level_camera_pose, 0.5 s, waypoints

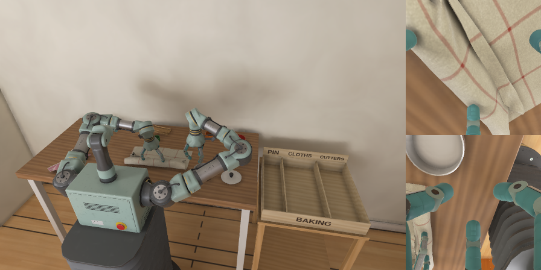R -51 839 1055, 0 100 -1, -51 -1 -86, 49, tips 0 -32 146, 28 16 147, -28 16 146. L -315 967 1246, 4 97 25, 16 -26 95, 125, tips 0 70 146, 61 -35 146, -61 -35 146. Base. Camera 1880, -1 55 83, 100 2 0
R487710514500600499449499414049t500500500i500500500m500500500 L421742562504597525516474595125t500500500i500500500m500500500 B500500500

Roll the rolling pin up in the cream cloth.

L422741567504597525516474595124i499501501
